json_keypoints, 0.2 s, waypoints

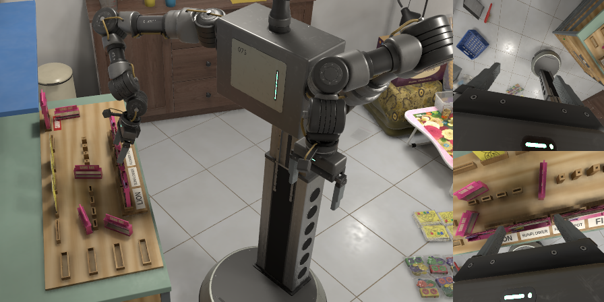R 368 -434 162, 34 -19 -92, -49 -87 0, 100. L 409 433 572, 0 0 -100, 0 -100 0, 110. Base. Camera 1228 952 1439, -56 -55 -62, -71 70 2
{"right": {"points": [327.1, -411.1, 272.4, 397.6, -381.8, 162.0, 338.7, -486.7, 162.1]}, "left": {"points": [409.3, 432.9, 692.1, 409.3, 367.9, 572.1, 409.2, 497.9, 572.1]}, "base": [0.0, 0.0, 0.000]}

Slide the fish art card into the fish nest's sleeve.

{"right": {"points": [356.1, -413.7, 289.9, 426.6, -384.5, 179.5, 367.7, -489.4, 179.6]}, "left": {"points": [409.1, 432.8, 692.2, 409.1, 367.8, 572.2, 409.1, 497.8, 572.2]}}
